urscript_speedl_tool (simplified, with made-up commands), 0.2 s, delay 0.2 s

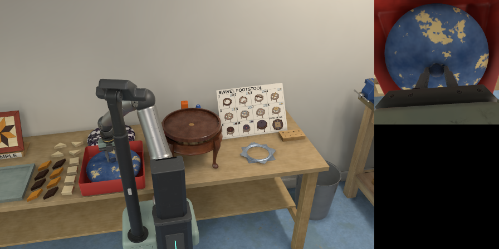R -450 1128 1474, 0 100 0, 99 0 15, 35. Base. Camera 1224, -2 53 85, 100 5 0

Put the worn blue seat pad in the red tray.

speedl(in_tool([0.001, -0.002, 0.022, 0.00, 0.00, 0.00]), a=5)
rq_move(197)
set_base([0.000, 0.000, 0.00])
